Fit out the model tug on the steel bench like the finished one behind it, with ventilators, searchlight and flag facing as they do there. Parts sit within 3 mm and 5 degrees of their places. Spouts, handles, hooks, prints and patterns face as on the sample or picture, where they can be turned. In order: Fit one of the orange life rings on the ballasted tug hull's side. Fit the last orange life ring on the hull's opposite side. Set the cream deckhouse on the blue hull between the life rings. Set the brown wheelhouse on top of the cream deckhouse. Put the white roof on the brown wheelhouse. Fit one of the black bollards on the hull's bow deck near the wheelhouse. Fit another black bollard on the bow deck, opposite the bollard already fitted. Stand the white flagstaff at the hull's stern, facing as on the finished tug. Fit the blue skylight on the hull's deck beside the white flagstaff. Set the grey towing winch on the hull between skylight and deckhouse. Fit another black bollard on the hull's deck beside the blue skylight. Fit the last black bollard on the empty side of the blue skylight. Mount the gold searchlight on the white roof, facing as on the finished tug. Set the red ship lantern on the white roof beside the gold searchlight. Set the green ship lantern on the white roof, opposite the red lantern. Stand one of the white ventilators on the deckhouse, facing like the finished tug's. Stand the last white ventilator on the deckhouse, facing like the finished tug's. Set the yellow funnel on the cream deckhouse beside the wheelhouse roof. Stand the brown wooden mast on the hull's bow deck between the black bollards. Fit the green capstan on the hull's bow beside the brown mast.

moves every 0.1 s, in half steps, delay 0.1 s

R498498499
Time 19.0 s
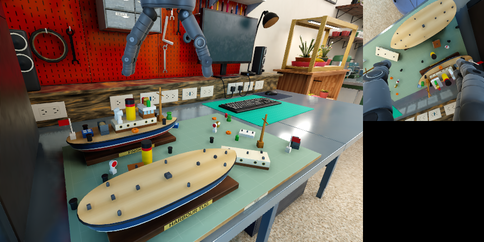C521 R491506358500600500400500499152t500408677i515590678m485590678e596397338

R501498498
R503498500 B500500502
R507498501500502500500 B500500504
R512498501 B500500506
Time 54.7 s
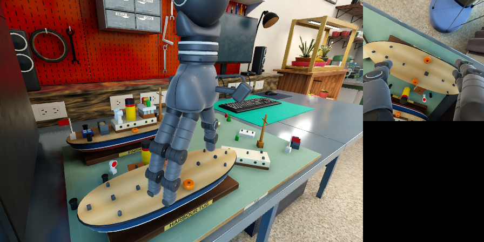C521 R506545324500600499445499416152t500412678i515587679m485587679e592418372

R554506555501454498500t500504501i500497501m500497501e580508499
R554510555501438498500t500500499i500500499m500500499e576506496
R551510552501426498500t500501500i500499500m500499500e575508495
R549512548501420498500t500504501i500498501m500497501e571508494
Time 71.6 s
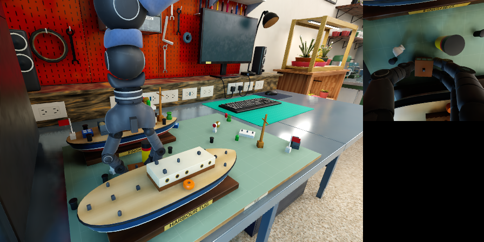C521 R472568348502600501592498538039t500469677i515531678m485531678e556418366

Rm500489497
Rm500489497
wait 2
R500490497
R500478497e502486497
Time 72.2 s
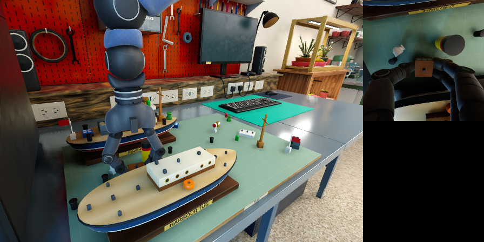C521 R472568348502600501592498538037t500471676i515530678m485530678e556418366

R501458496e511470493
R504436495500498500500
R516412492500496500500
R530396491500494500500
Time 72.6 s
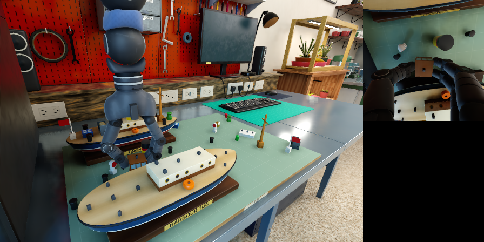C521 R472559348502600501592498539037t500471676i515530678m485530678e558412365

R556402483501490498500e567430486
R578420478500484497500e577438486
R601448472500482497500e590454492
R613470469500480497500e596470497
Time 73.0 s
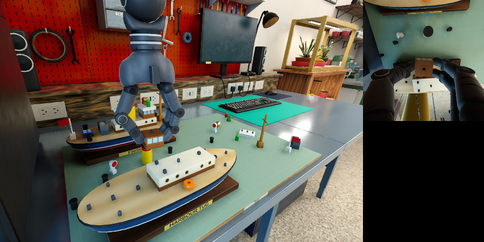C521 R485540345502600501588498547037t500471676i515530678m485530678e572397362

R603484472500484497500e587484499
R583492479500490497500e570494501
R556500483e546502503
R535506487e529506505
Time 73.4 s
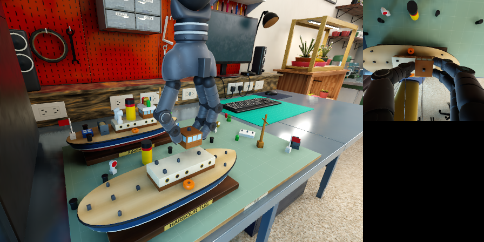C521 R505538340502600502583497555037t500471676i515530678m485530678e590392361

R519510492e513510505
R511510493
R505504497
hold
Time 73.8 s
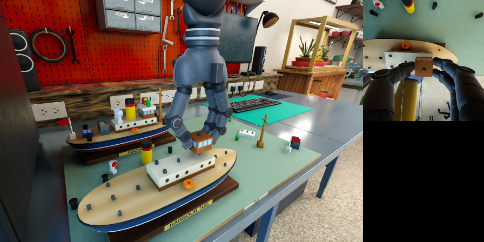C521 R509540339503600502583497555037t500471676i515530678m485530678e594393362

hold
hold
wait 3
R498500496
hold
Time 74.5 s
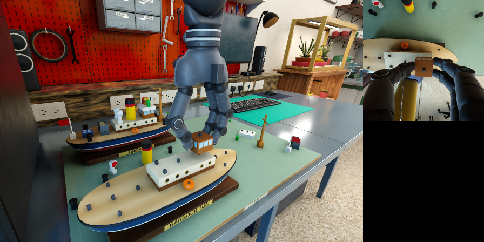C521 R510540339503600502583497555037t500471676i515530678m485530678e594393362

R500502497
R500502497
R500504497
R500504497
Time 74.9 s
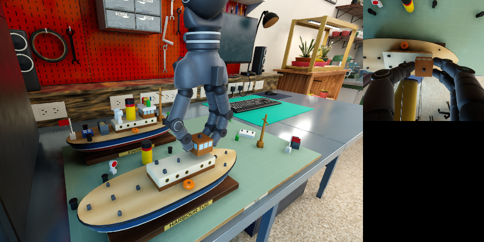C521 R510541339503600502583497555037t500471676i515530678m485530678e594394362

R500506497
R500506497
R500506497e511518511
R500508497e513530515
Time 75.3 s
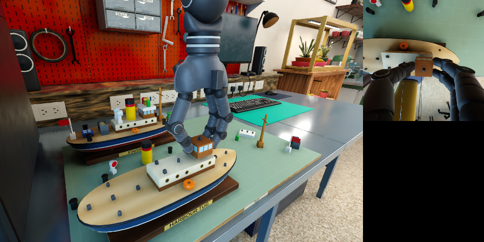C521 R510542339503600502583497555036t500471676i515530678m485530677e593395363

R500512497e512540520
R500512497e511538519
hold
hold
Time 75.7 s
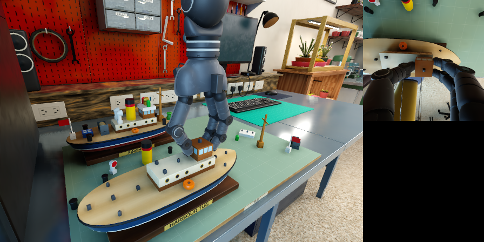C521 R510544339503600502583497555036t500471676i515530678m485530677e595401365

R498504496
R498504496499500502500i500487496
hold
hold
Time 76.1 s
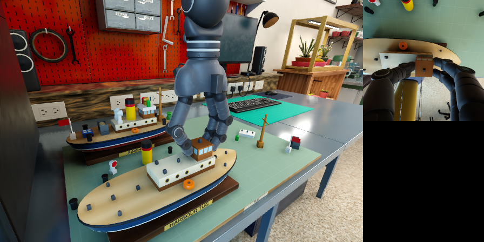C521 R510544339502600501583498555036t500471676i515530678m485530677e595401366

R498500496t500510497i500490497m500492498
R498498496t500503499i500497499m500497499
R498496496t500499500i500501500m500501500
Rt500498500i500502500m500502500
R500490497t500497500i500503500m500503500
R500482497t500496500i500504500m500504500
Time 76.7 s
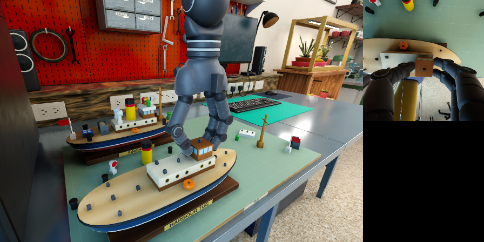C521 R510544339502600501583498555041t500469676i515532678m485533677e596401366

R500470497t500494500i500504500m500505500
R500464497m500502500
R500464497
R500470497
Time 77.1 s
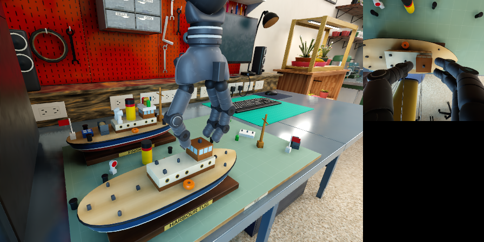C521 R510538339502600501583498555051t500463676i515536678m485537677e598399364

R497478498t500499500
R497484498501500498500e501490496
Re500492497
hold
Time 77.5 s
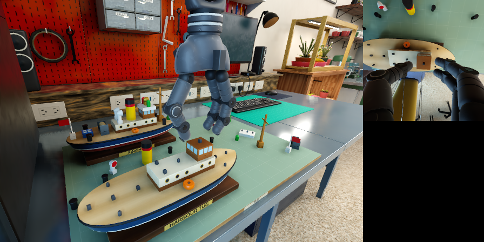C521 R510534339502600501583497555052t500462676i515536678m485536677e599396363

hold
Rt500497501i500503501m500503501
Rt500486504i500516504m500516504
Rt500469505i500529504m500532505
Rt500453500i500544500m500546500
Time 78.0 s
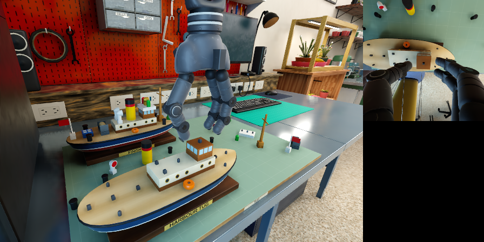C521 R510534339502600501583497555060t500458678i515541679m485541679e599395363

Ri500539496m500534497
Rm500522496
Rt500490497i500511497m500511497
Rt500493498
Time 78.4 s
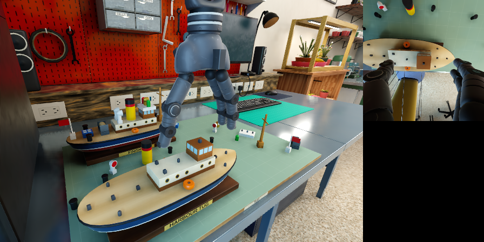C521 R510534339502600501583497555150t500413678i515587679m485584679e599395363

Rt500495498
R501494498t500508500i500491500m500492500
R503486500t500513500i500488500m500488500
R510482510500502500500t500512500i500489500m500489500
